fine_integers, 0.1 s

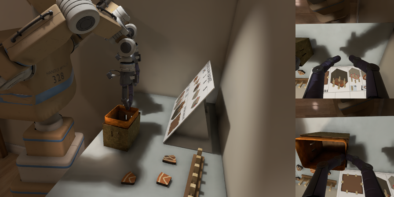R 401 -118 122, 4 -13 -99, 29 95 -11, 0, tips 0 -5 146, 0 8 146. L 424 67 162, 15 0 -99, 23 97 3, 20, tips 0 19 146, 0 -18 146. Base. Camera 457 -851 495, 3 91 -41, 100 -1 6
40129,-11844,12196,4504,30412,-1894,0,0,-549,14557,0,829,14564,42377,6744,16219,3491,29747,226,2013,0,1864,14580,0,-1809,14636,0,0,0

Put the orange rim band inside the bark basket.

40109,-11958,12116,4523,30387,-1350,0,0,437,14100,0,-582,13911,42377,6699,16221,3492,29744,243,2035,0,1872,14586,0,-1847,14608,1,12,1
